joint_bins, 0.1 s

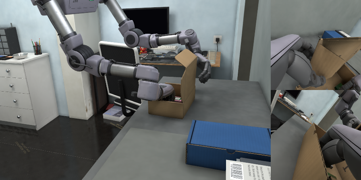R joints 17 -7 69 60 -82 -91, 471 -5 861, 4 48 -87, 7 87 49, 0, tips 15 43 124, 21 55 127, 5 50 125, -11 51 122, -29 52 109. L joints 26 1 71 59 -70 -3, 593 78 970, -22 -79 -57, -96 26 0, 43, tips 14 -14 125, 23 -72 125, 5 -72 125, -13 -72 122, -33 -73 109. Torso joints 667. Base. Camera 799 -972 1297, -41 84 -34, 90 42 -5

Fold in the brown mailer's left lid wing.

128 128 128 128 128 128 0 128 128 128 128 128 128 128 128 128 128 128 128 128 128 128 127 128 129 128 128 128 98 128 128 128 128 129 128 128 129 128 128 129 128 128 129 128 128 128 128 128
